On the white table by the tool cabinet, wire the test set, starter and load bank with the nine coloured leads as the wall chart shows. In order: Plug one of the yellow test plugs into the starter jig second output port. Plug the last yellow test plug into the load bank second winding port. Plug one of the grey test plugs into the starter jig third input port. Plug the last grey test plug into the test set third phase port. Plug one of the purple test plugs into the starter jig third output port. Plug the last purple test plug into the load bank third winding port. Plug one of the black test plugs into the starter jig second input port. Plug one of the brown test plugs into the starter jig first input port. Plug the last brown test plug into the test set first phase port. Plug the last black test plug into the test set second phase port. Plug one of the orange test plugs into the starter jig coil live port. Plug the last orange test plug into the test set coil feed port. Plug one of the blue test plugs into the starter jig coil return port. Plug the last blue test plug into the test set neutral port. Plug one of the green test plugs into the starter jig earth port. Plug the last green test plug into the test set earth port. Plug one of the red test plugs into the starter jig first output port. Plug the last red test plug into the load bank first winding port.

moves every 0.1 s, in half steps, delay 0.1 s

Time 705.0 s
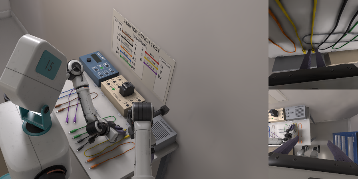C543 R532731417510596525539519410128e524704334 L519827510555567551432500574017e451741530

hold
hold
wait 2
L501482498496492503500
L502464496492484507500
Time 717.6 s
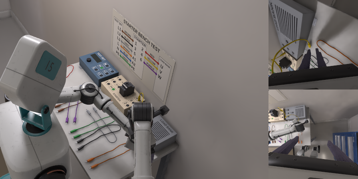C543 R532731417511596525539520410128e524704334 L529818494495580560464555425022e474746497

L511502510
L521508522
L523522534
L520534539
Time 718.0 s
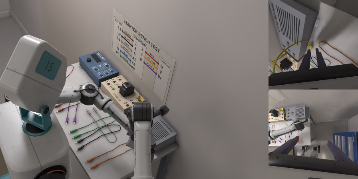C543 R532731416511596526539520410128e524704334 L533820498495580560464555425022e474747496

L512530533
L504522520
L500514509
L499508506
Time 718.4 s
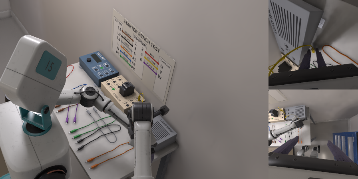C543 R532731417511596526539520410128e524704334 L534826503495580560464555425022e474750496

L500504504
hold
L500502500498500499478
hold
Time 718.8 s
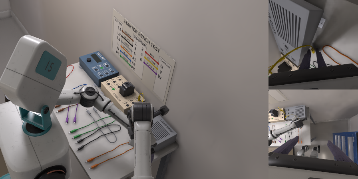C543 R532731416511596526539520410128e524704334 L534826504496580560464554424022e473750497

hold
hold
hold
L502500501
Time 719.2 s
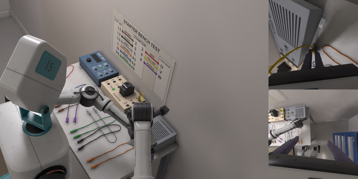C543 R532731416510596526539520410128e524704334 L534826504496580559464554424012e473750497

hold
L500500500
hold
hold
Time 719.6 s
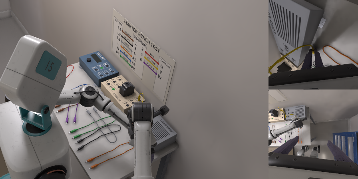C543 R532731416510596526539520410128e524704334 L534826504496580559464554424011e473750497

hold
L496482496501500498500
L493464492499500497500e499472515
L490448493494498490500
L488440496488494480500
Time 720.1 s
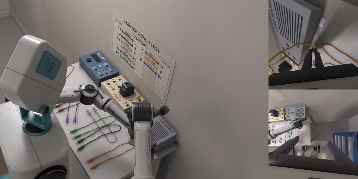C543 R532731417510596526539520410128e524704334 L533822503497580559464555424011e473748499

L488432501482494473500
L488428505479494471500
L491428509479494471500
L495434515480494470500e446466567
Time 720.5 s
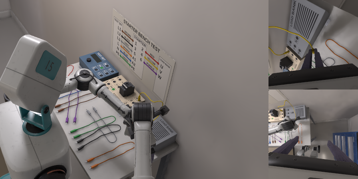C543 R532731417510596526539520410128e524704334 L531806503513587548479549416011e462737519

L502442523480494470500e441478564
L510448530478494469500e439490559
L519460539478492469500
L525470544480494470500
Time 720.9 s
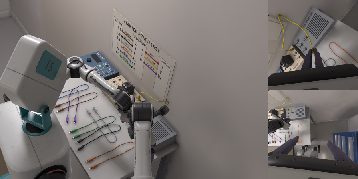C543 R532731417510596526539520410128e524704334 L531795507530588536492540409011e452734529

L528478546480494468500
L528484547480494468500
L526490551480494468500
L528492555480494468500
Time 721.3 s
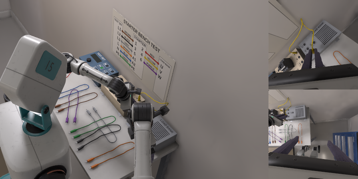C543 R532731416510596526539520410128e524704334 L537790517549584525505526403011e439737539

L529500557479494467500
L526510556480494470500
L516528544482494473500
L509544527485496477500e460534509
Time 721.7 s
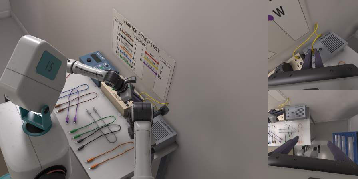C543 R532731417510596526539520410128e524704334 L543790529566573515513508401011e427745544

L503550513492498485500
L501548503
L501538498
L501528498
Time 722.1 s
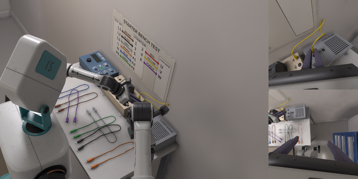C543 R532731417511596526539520410128e524704334 L544800533574566512516500401011e421751545

L500518500
L500514500
L500516500
L498518499499500502500
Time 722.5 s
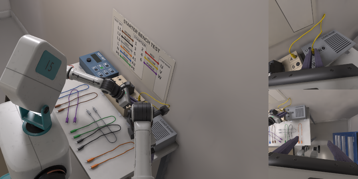C543 R532731417511596526539520410128e524704334 L544804533574566512516500401011e422753544

L497512501
hold
hold
hold
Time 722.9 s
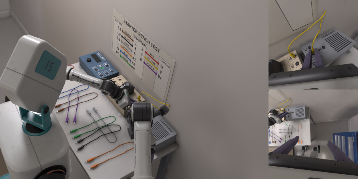C543 R532731416511596526539520410128e524704334 L544806533574566511515500401011e421754544

L497518501
L497530501499498506500
L495538502498498508500
L492548503497498510500
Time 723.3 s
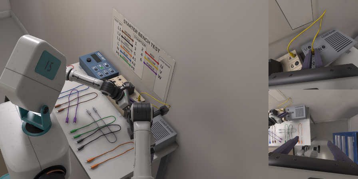C543 R531731416511596526539520410128e524704334 L544807533574566512516500401011e422755544

L492546503
L492540503499500511500
L495528502500500509500
L497514501500500504500
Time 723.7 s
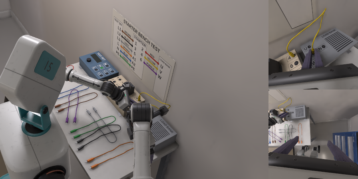C543 R531731416511596526539520410128e524704334 L544808533574566512516499401011e422756544

L500506500501500503500
L500498500502500501500
hold
L500496500
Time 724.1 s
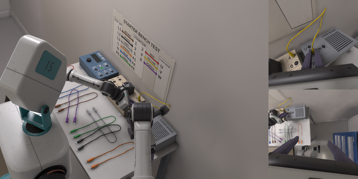C543 R532731417510596525539520410128e524704334 L544808533574566512516500401011e422756544

hold
hold
L500496500500500500510
L500496500501500498508
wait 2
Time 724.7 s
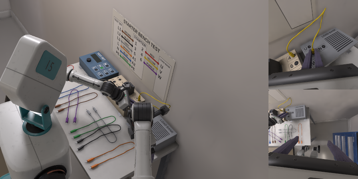C543 R532731417510596526539520410128e524704334 L544808533574566512516500401011e422756544

hold
hold
L496494500498502504500
L489474499498506508500e496470507
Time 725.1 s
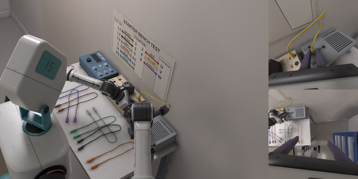C543 R532731417511596526539520410128e524704334 L544807533574566512516500401019e422755544

L483456498498510513500e497454510
L478450495499516520500e501454507
L476452495498522526500e510456503
L474454494499524529500
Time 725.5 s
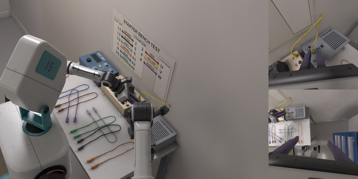C543 R532731416510596526539520410128e524704334 L540798532567574504506500400019e421748545

L466460492502524528500
L457468492502524528500
L450480497502524528503
L446492500503524529500
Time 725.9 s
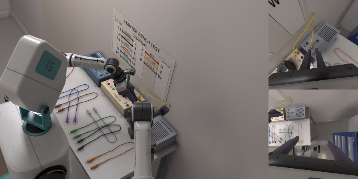C543 R532731416511596526539520410128e524704334 L532790531550587494488500401019e424740545

L445504502505524530500
L445510502506524528500
L447516503509524527500
L448522505511524528500
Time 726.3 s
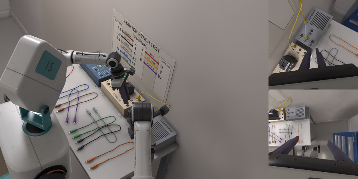C543 R532731416511596526539520410128e524704334 L520791531529595491470500405022e426737545

L452528507511524528500
L454530506512524526500e514488494
L456532507514522525500e514490494
L456534507514522525500
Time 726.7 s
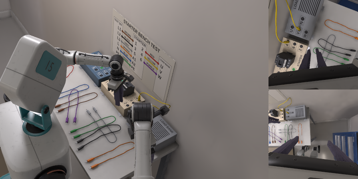C543 R532731417510596525539520410128e524704334 L508797533506600497451500413022e429734543

L457536505514524525500
L458536508515524523500
L458536508518524522500
L459538506519524521500
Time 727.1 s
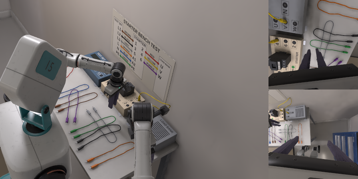C543 R532731417511596526539520410128e524704334 L500804534491599507438500421022e432735542

L461538507519524521500
L461538507521522522500
L459536506521522520500
L458536508521524517500
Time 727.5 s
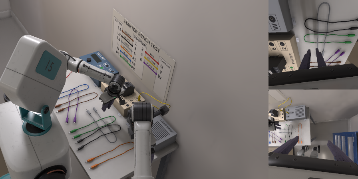C543 R532731417511596526539520410128e524704334 L491812536478595524425500434022e434737541

L462532508518520513500
L469528504515514510500
L479518503510510507500
hold
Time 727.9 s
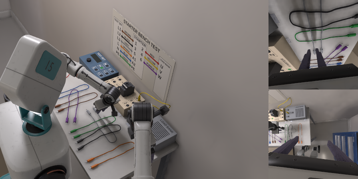C543 R532731417510596526539520410128e524704334 L483819537474588540416500445022e435740541

hold
hold
L488502519508500506500
L477504537519500512500e509498496
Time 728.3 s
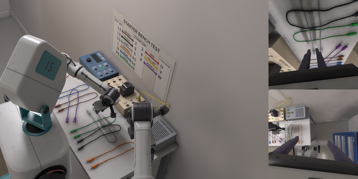C543 R532731416511596526539520410128e524704334 L482819539472586542416500446022e435740541

L472512542526500515500e518500491
L475520537528498516500e525514486
L484526523525498517500e536528478
L492530512521500515500e540528473
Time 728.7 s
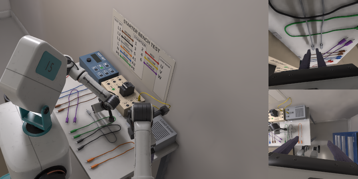C543 R532731416511596526539520410128e524704334 L477822546464575556416500445022e439741539

L498526504515502510500
L500516500507500504500
L500508500502500501500
hold
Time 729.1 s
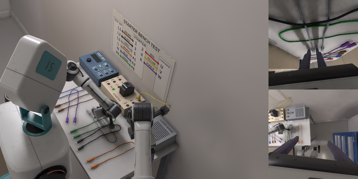C543 R532731416510596526539520410128e524704334 L477827547459567562416500445022e445746534

hold
L500500500500500500478
hold
hold
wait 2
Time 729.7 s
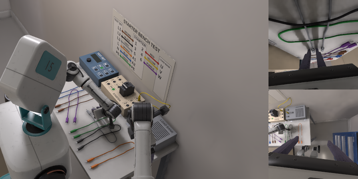C543 R532731417511596526539520410128e524704334 L477827547459566563416500445014e445747534

hold
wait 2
L502482501496496496500
L504462506488490492500e484462514
L507450517481484488500e474444520
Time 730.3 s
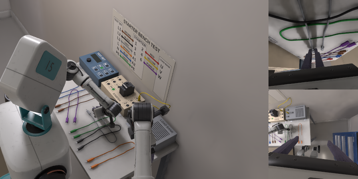C543 R532731417510596526539520410128e524704334 L477825547459569560417500444013e444746535

L512446524479480485500e464452522
L517446533478478482500e460464522
L518446540479478480500
L519448543479478478500
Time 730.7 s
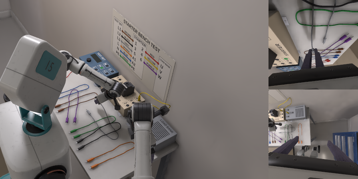C543 R532731417510596526539520410128e524704334 L480813553461582542427500432013e438736539

L517450542480478477500
L517450542482478478500
L517450542482478478500
L517452542483478476500
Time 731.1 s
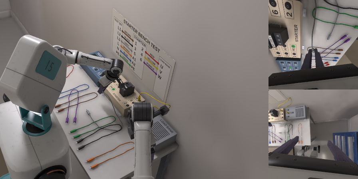C543 R532731417511596526539520410128e524704334 L484802562470593523439500420013e430731543

L517452542484478474500
L518454545486478475500
L522460545487478473500
L527468545488480474500
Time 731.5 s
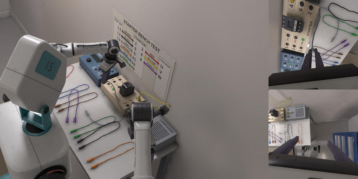C543 R532731417511596526539520410128e524704334 L487792572486599507454499411013e426729544

L530472547489478472500
L533476546490478470500
L534480544492478471500
L537488543492478471500
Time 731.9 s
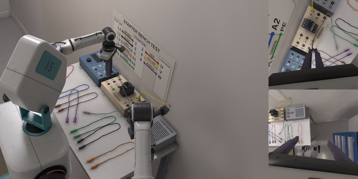C543 R532731417511596526539520410128e524704334 L494786581507600497469500405013e426729544

L537492541494478472500
L537496541495478470500
L537498541496478469500
L536502540497478470500
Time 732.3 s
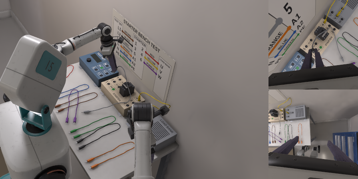C543 R532731416511596526539520410128e524704334 L502785590529596495485500401013e428730544

L537508539499478470500
L532520534500478469500
L526530529500478469500
L512542517501478471500e426534519
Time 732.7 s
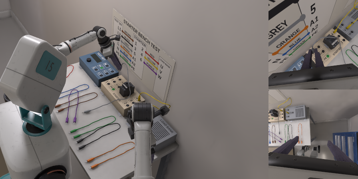C543 R532731416510596526539520410128e524704334 L509788598550587501502500400013e423736545

L500552504502482474500
L495556497501486480500
L496552498500490487500
L498540499501496494500
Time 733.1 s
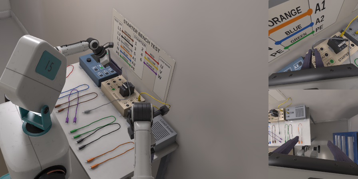C543 R532731417510596526539520410128e524704334 L510799600563577509515500401013e408743548

L498528499502498496500
L498518499
L500514500500500500500
L500516500
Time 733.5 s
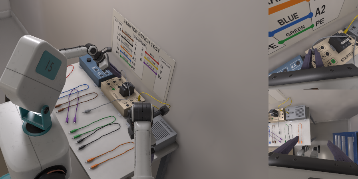C543 R532731416510596526539520410128e524704334 L509804599565575511516500401013e405747548

L498520499499502502500
L498518499
hold
hold
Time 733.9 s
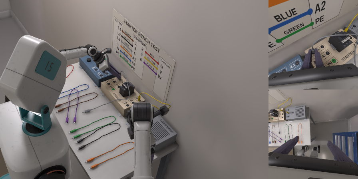C543 R532731416511596526539520410128e524704334 L509806599565575510516500401013e406748548

hold
hold
hold
hold
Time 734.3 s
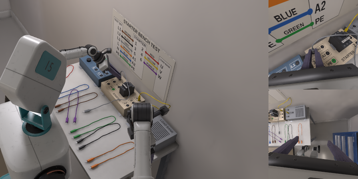C543 R532731416511596526539520410128e524704334 L509806599565575510516500401013e406748548

hold
hold
hold
hold
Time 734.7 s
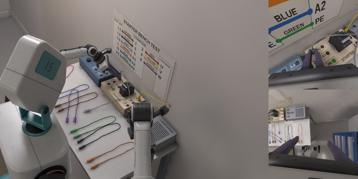C543 R532731416511596526539520410128e524704334 L509806599565575510516500401013e406748548

hold
hold
L498522499498500504500
L497534501497500505500
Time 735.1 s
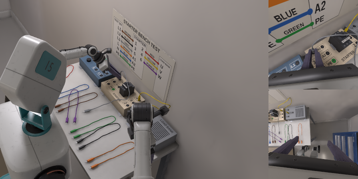C543 R532731416511596526539520410128e524704334 L509806599565575510516500401013e406748548

L494542499498500508500
L492554498499500511500
L492554498496502512500
L492542498
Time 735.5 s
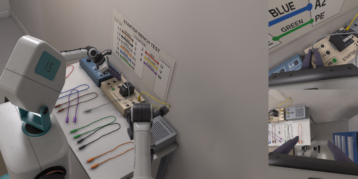C543 R531731416511596526539520410128e524704334 L509808599565575510516499401013e407749548

L494530499498500508500
L498516499500500504500
L500506500501500503500
L502498501502500501500
